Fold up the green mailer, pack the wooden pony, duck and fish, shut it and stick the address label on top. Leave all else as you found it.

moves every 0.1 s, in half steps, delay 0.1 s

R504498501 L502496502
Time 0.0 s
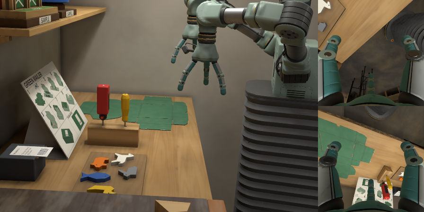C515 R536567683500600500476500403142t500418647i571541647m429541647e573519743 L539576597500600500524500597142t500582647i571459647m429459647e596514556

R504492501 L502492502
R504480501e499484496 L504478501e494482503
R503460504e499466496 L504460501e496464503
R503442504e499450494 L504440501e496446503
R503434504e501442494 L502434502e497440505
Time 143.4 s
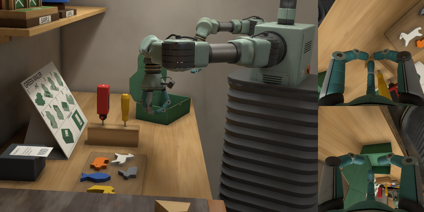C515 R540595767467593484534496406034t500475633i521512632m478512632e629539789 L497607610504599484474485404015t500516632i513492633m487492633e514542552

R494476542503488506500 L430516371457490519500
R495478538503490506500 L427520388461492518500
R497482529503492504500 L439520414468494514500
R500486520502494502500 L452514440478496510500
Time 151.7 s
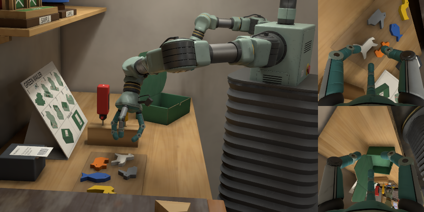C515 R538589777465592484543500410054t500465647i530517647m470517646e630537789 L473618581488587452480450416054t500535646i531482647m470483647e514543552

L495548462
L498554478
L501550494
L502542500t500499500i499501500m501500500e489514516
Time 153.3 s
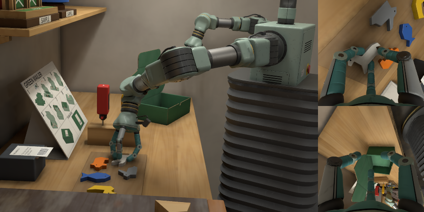C515 R538589777465592484543500410054t500465647i530517647m470517646e630537789 L472634576488587452480450416034t500526646i522488646m478488646e515550552

Lm505502499
hold
hold
hold
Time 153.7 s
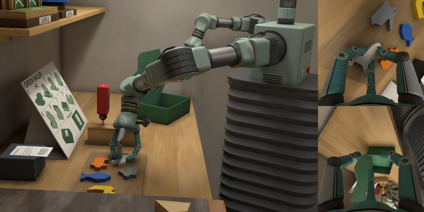C515 R538589777465592484543500410054t500465647i530517647m470517646e630537789 L472634576488587452480450416031t500523645i521489646m478489646e515550552

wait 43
L502496500
L502488500
L502478500
L502466500
L504458499
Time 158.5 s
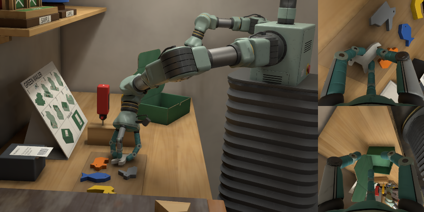C515 R538589777465592484543500410054t500465647i530517647m470517646e630537789 L472632576488587452480450416031t500523645i521489646m478489646e515549552

L504452499
L504454499
L502468500
hold
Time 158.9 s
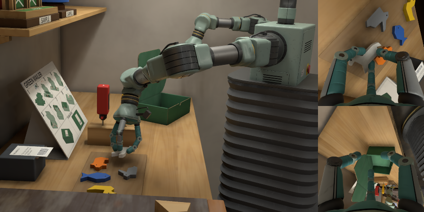C515 R538589777465592484543500410054t500465647i530517647m470517646e630537789 L472625576488587452480450416031t500523645i521489646m478489646e516546550

hold
hold
hold
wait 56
L528486519502508498500
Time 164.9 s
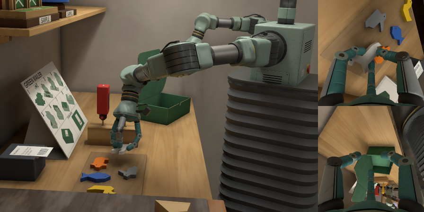C515 R538589777465592484543500410054t500465647i530517647m470517646e630537789 L472624576488587452480450416031t500523645i521489646m478489646e516546550

L553476543503516493500
L578466575506524491500
L589462601508530488500
L587462622510534488500
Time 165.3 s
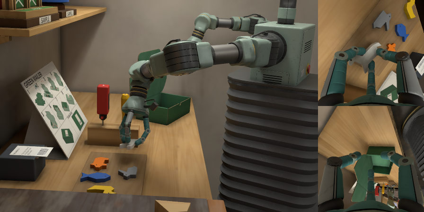C515 R538589777465592484543500410054t500465647i530517647m470517646e630537789 L480620584487588455470453417031t500523645i521489646m478489646e516544550

Re496502499 L579466633510536488500e454482570
L566470642510538490500
L557472648508538490500
L549474649509538492500
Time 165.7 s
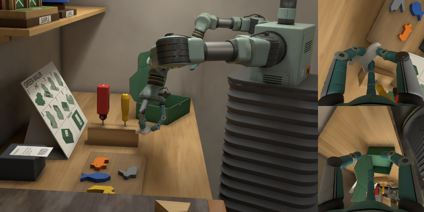C515 R538589777465592484543500410054t500465647i530517647m470517646e630537789 L493615607484591463450460424031t500523645i521489646m478489646e510542559

L542476653507540495500
L534478654507540497500
L528480655508542498500
L520480655508542500500
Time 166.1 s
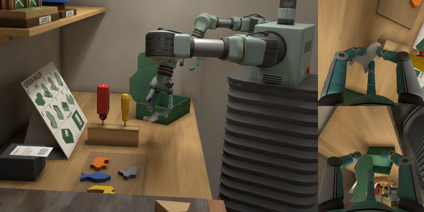C515 R538589777465592484543500410054t500465647i530517647m470517646e630537789 L500611633479593471432464436031t500523645i521489646m478489646e501540580

L514482656506542501500
L506482658505544503500
L502484657505544505500
L498484655503546507500
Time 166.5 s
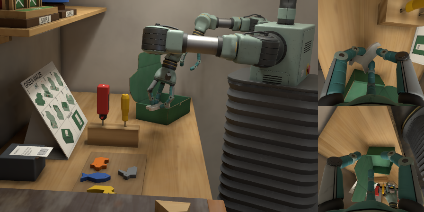C515 R538589777465592484543500410054t500465647i530517647m470517646e630537789 L501609661472594480418465454031t500523645i521489646m478489646e498539604

L494486656504546509500
L490490657502546512500
L487494655501546514500
L486500649499546516500
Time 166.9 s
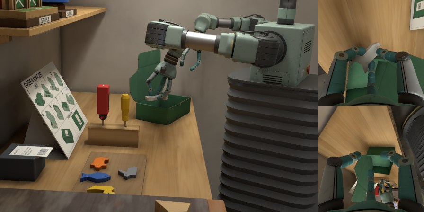C515 R538589777465592484543500410054t500465647i530517647m470517646e630537789 L500607688463592490411461477031t500523645i521489646m478489646e501537626

L485508635499542516500
L489542592500530512500
L494576544
L498600509
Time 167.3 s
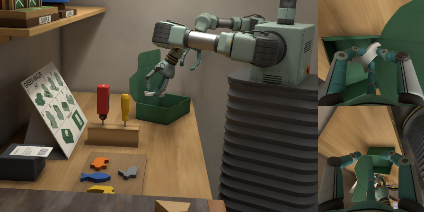C515 R538589777465592484543500410054t500465647i530517647m470517646e630537789 L498611710454589498411454497031t500523645i521489646m478489646e507538644

L499602496e510566518
L501590496e512548520
L501572496
L502556498
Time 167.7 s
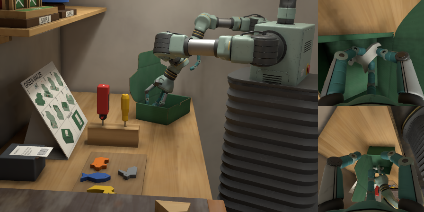C515 R538589777465592484543500410054t500465647i530517647m470517646e630536789 L497627711453589499412453498031t500523645i521489646m478489646e509549647

L502540498
L501526496
L501516496
Lt500501500i497500499m503500499
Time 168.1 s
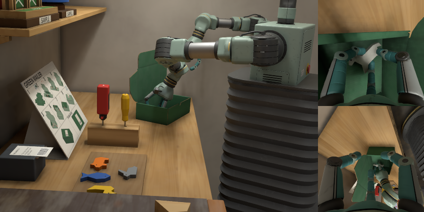C515 R538589777465592484543500410054t500465647i530517647m470517646e630536789 L497635711453588499412453498031t500523645i521489646m478489646e510554648

Lt500504501i501498500m499498500
L499498496t500506501i504496501m496496501
L499496496t500506501i504496501m496496501
L497496496t500506501i505496501m495496501
